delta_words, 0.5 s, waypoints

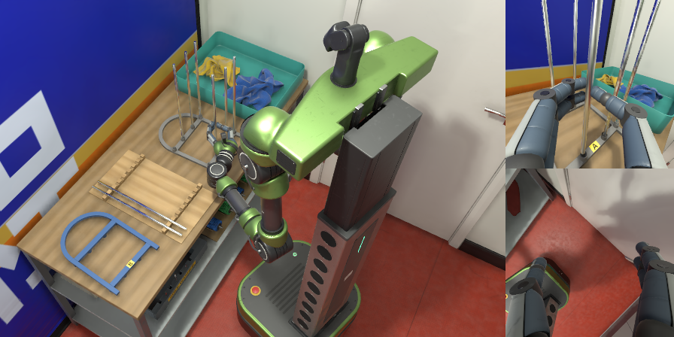R 560 1711 1517, 11 97 22, 94 -18 28, 126, tips 0 -75 146, 12 74 147, -12 74 147. L -96 1494 1313, -35 0 94, 94 0 35, 3, tips 0 9 143, 12 -11 146, -12 -11 146. Base. Camera 2496, 2 80 60, 100 -3 0

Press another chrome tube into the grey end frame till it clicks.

R right 0 L right 4 down 28 away 2 tipaway 0 close 3t500473483i500529484m500529484 B500500500
